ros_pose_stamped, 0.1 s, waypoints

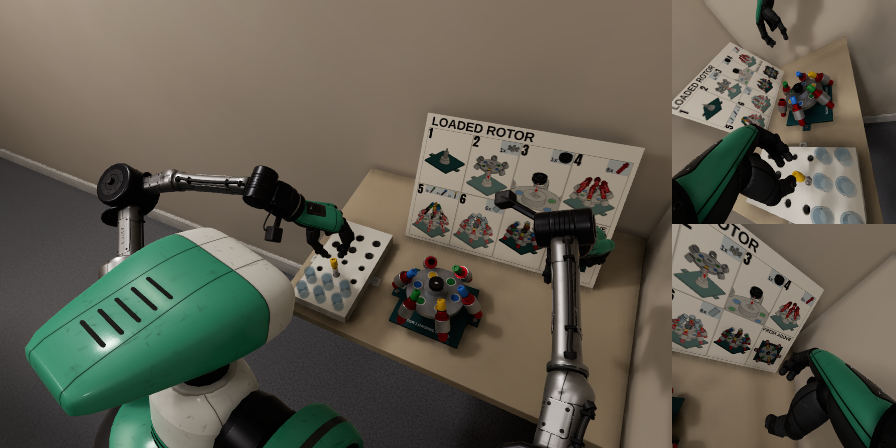R 647 -353 147, 0 -1 -100, 98 -19 0, 59, tips 15 10 124, 24 83 126, 6 84 125, -10 40 66, -21 39 59. L 479 48 90, -1 -2 -100, -69 72 -1, 18, tips 15 -30 124, 24 -64 125, 6 -63 125, -10 -41 66, -22 -39 60. Base. Camera 85 -391 806, 47 49 -73, 62 -78 -12
right_pose: {position: {x: 0.6474, y: -0.3532, z: 0.1467}, orientation: {x: 0.773, y: 0.634, z: -0.002, w: 0.002}}
right_gripper: {position: 0.0586}
right_thumb: {thumb_x: 0.0153, thumb_y: 0.0099, thumb_z: 0.1245}
right_index: {index_x: 0.0240, index_y: 0.0834, index_z: 0.1257}
right_middle: {middle_x: 0.0061, middle_y: 0.0835, middle_z: 0.1254}
right_ring: {ring_x: -0.0097, ring_y: 0.0400, ring_z: 0.0659}
right_little: {little_x: -0.0215, little_y: 0.0390, little_z: 0.0594}
left_pose: {position: {x: 0.4785, y: 0.0477, z: 0.0896}, orientation: {x: 0.374, y: -0.927, z: 0.010, w: 0.008}}
left_gripper: {position: 0.0183}
left_thumb: {thumb_x: 0.0147, thumb_y: -0.0301, thumb_z: 0.1240}
left_index: {index_x: 0.0241, index_y: -0.0636, index_z: 0.1251}
left_middle: {middle_x: 0.0062, middle_y: -0.0633, middle_z: 0.1246}
left_ring: {ring_x: -0.0095, ring_y: -0.0405, ring_z: 0.0658}
left_little: {little_x: -0.0217, little_y: -0.0387, little_z: 0.0597}
base: {forward: 0.0000, left: 0.0000, turn_left: 0.000}

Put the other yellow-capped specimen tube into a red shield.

right_pose: {position: {x: 0.6474, y: -0.3530, z: 0.1469}, orientation: {x: 0.776, y: 0.631, z: -0.001, w: -0.001}}
right_gripper: {position: 0.0596}
right_thumb: {thumb_x: 0.0153, thumb_y: 0.0100, thumb_z: 0.1245}
right_index: {index_x: 0.0240, index_y: 0.0832, index_z: 0.1257}
right_middle: {middle_x: 0.0061, middle_y: 0.0834, middle_z: 0.1257}
right_ring: {ring_x: -0.0097, ring_y: 0.0400, ring_z: 0.0660}
right_little: {little_x: -0.0213, little_y: 0.0390, little_z: 0.0594}
left_pose: {position: {x: 0.4777, y: 0.0517, z: 0.0783}, orientation: {x: 0.371, y: -0.928, z: 0.001, w: 0.003}}
left_gripper: {position: 0.0185}
left_thumb: {thumb_x: 0.0149, thumb_y: -0.0306, thumb_z: 0.1240}
left_middle: {middle_x: 0.0062, middle_y: -0.0624, middle_z: 0.1246}
left_ring: {ring_x: -0.0095, ring_y: -0.0405, ring_z: 0.0659}
left_little: {little_x: -0.0215, little_y: -0.0387, little_z: 0.0597}
base: {forward: -0.0005, left: 0.0002, turn_left: 0.000}
